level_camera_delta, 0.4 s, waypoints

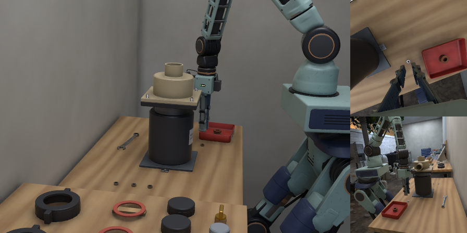R 124 489 1566, 1 100 0, 30 0 95, 22. Camera 571, 1 28 96, 100 -4 0

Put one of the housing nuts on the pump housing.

R498562501500505501500
